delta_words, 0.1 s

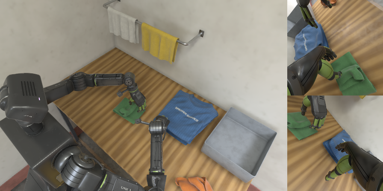R 82 985 582, 0 100 3, 34 -3 94, 96, tips 15 -12 123, 21 106 124, 4 106 125, -13 107 122, -27 102 103. L -59 1018 762, -24 96 17, -77 -29 57, 54, tips 15 -12 125, 21 -82 126, 4 -82 125, -12 -82 122, -27 -84 109. Base. Camera 1924, 0 76 65, 100 0 0

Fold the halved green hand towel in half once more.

R left 1 away 1 tipaway 0 close 1t500500499i500500500m500499501r500500500l500502499 L left 9 away 6 tipnear 1 tipright 2 close 7t501492499i500505499m500503500r500504500l500504500 B500500500
